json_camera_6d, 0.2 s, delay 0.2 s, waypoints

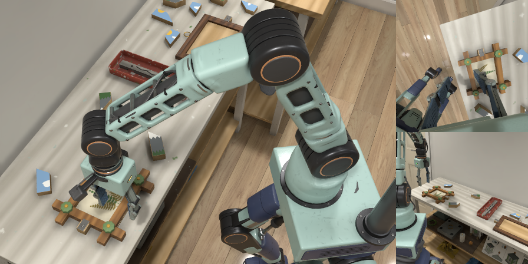R -184 167 1096, -2 59 81, -90 -36 24, 70. Base. Camera 1930, 2 -58 -81
{"arm": {"position": [-0.184, 0.167, 1.096], "rotation": [-0.427, 0.728, -0.537, -0.904, -0.356, 0.236], "gripper": 0.070}, "base": [0.000, 0.000, 0.000]}

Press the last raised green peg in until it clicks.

{"done": true}
